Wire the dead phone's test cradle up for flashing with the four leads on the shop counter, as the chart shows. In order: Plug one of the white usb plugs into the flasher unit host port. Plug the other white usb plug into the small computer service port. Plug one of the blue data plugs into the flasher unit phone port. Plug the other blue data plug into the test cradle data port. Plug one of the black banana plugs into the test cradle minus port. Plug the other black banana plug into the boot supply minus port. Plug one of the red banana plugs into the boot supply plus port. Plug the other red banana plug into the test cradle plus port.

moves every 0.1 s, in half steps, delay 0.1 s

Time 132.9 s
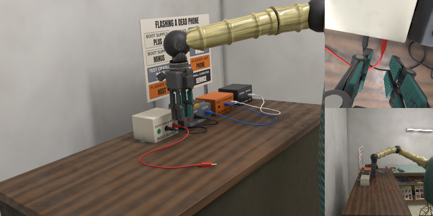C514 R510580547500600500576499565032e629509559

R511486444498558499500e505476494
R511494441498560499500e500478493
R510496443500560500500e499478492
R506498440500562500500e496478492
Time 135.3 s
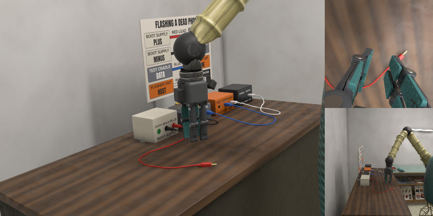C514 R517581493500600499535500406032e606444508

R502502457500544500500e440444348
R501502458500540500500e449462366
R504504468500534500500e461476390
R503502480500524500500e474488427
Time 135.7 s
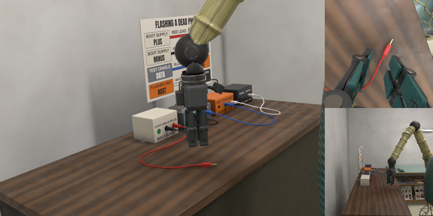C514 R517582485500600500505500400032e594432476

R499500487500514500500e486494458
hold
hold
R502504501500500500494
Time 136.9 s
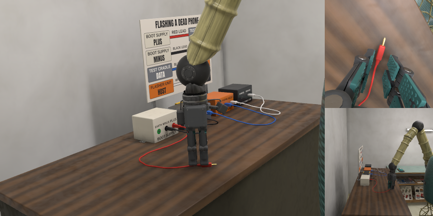C514 R517595482500600500492500400026e577435460

Re493502492
R500502500500502500500
hold
hold
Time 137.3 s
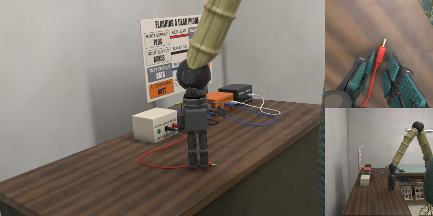C514 R517596482499600500492500400026e575436459

R501498498500500500474
R501498498
hold
hold
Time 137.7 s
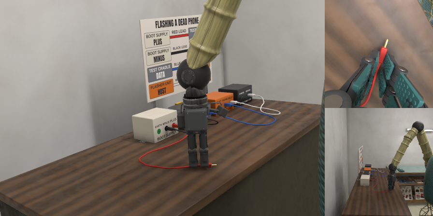C514 R517596482499600500491500400010e575436459

hold
hold
R500482503
R501464508500496500500
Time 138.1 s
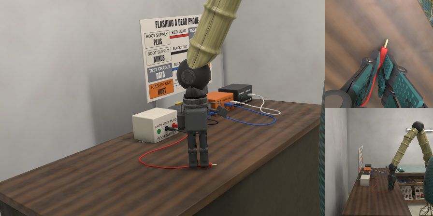C514 R517596482500600500491499400010e575436459

R502448514500480500500
R504442518500462500500e558476525
R505450524500456500500e558482540
R506460529500456500500e550488546
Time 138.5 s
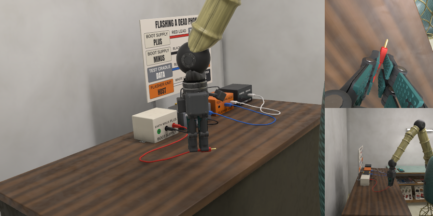C514 R518585485499600500510500401010e584431460

R507472535500458500500e542496551
R509482541501458498500e537502554
R511490550501454498500e535508565
R513496554500450500500
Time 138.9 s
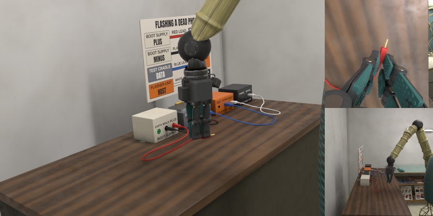C514 R520579493500600500541500409010e594430471

R515500558500448500500
R514500559500448500500
R514500559500448500500
R515500558500448500500e540524574
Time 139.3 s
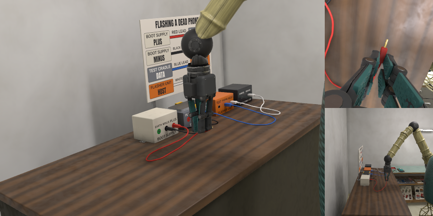C514 R522579506499600499573500431010e602433487

R515500558501448498500e543528573
R513500557501448498500
R513502557500448500500
R512500558500448500500
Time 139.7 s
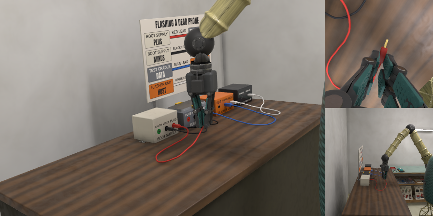C514 R526579519500600499594499465010e611439503

R513500557500448500500e544536562
R513500557502448501500e545538560
R512500558502448501500e545538557
R515502558500448500500e540540554
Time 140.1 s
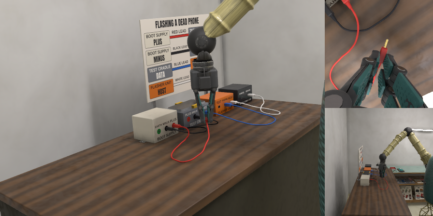C514 R528579531500600499600500503010e621447517

R512504558500448500500e538542550
R510506557501448498500e534544549
R508510557501448498500
R506516556500448500500
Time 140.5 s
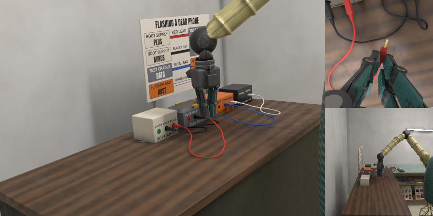C514 R531580544501600499591500541010e630456528

R503522554500448500500
R501524553502450501500e515548538
R499526542502464501500e509540531
R498522530500480500500
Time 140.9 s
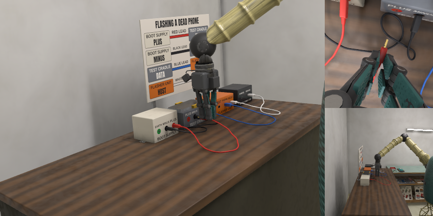C514 R531585556501600499570500571010e633466538

R497514520
R497508510502498501500
hold
R500500500
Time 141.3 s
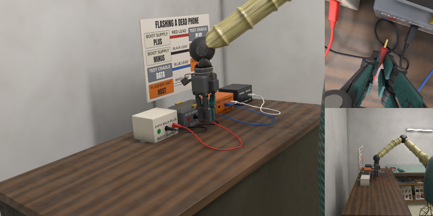C514 R531588560500600500566500575010e633470541

hold
hold
R488500506
R475500514
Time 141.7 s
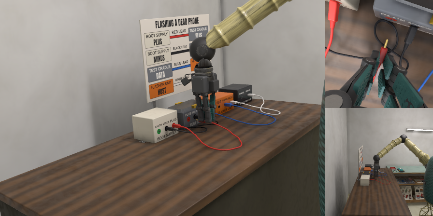C514 R531588560500600500566500575010e633470541

R471502516
R477502515
R482498514
R486496512e491510506
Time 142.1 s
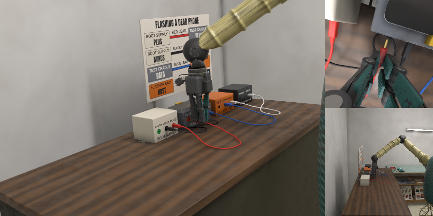C514 R525588564500600500566500575010e628472541

R489498509
R491500506
R494500505
hold
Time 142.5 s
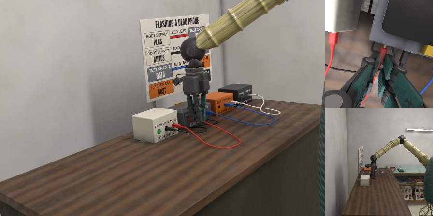C514 R523588565501600499566500575010e626473542

hold
hold
R498500503
R494500505
R492500507
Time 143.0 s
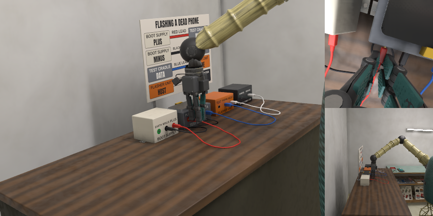C514 R523588565500600500566500575010e626473542

R490500510
R489500512
R486500512
hold
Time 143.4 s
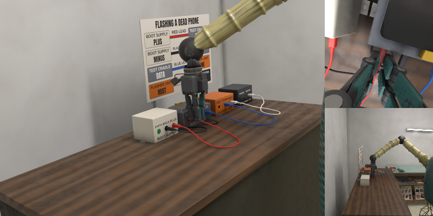C514 R522588566501600499566500576010e625474542

hold
R496500505
R499500502
R500500500
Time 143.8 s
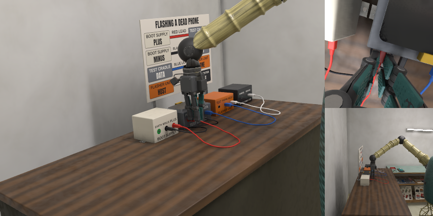C514 R522588567501600499566500575010e624474542

R501500498
hold
hold
R501500498500500500522
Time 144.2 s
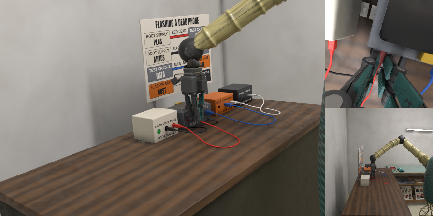C514 R522588567500600500566500575010e625474542

R498500499
hold
hold
hold
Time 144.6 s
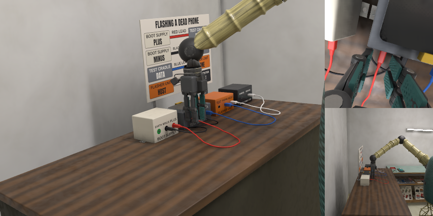C514 R522588566500600500566500575032e625474542

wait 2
R502482497
R508462493e518486493
R512440487e528478488
R517430483e535472483
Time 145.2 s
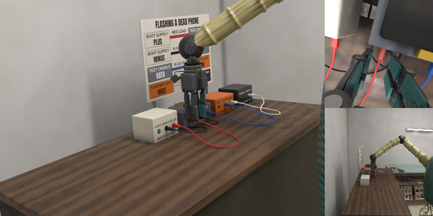C514 R522584566500600500566500575032e627472541

R523426479e540468479
R529426474e544468477
R535422469e550466475
R540422462e554466473
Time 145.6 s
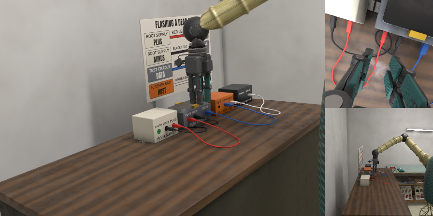C514 R527569562500600500566500575032e636465537

R540426462498500499500e553470472
R536436467e546474474
R526450477e534482480
R517466483e524488488
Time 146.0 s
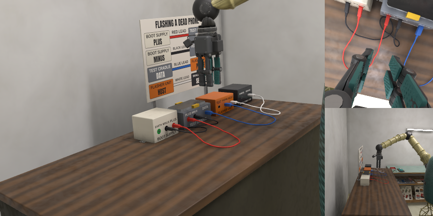C514 R536554554500600500566500575032e648458531

R511480488e513494492
R505488494e505496496
R502494497e501500498
hold
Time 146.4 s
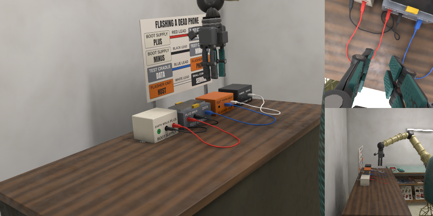C514 R539548552500600500566500575032e651457529

hold
hold
hold
hold
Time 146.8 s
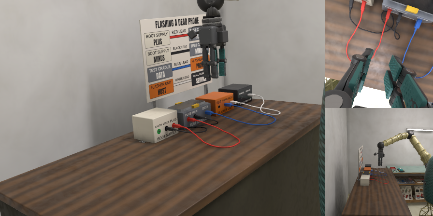C514 R539548552500600500566500575032e652457529

hold
hold
hold
hold
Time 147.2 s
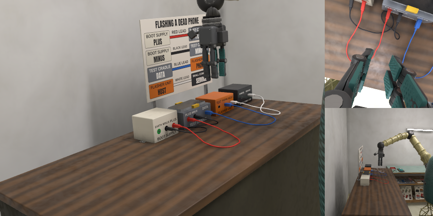C514 R539548552500600500566500575032e652457529

done
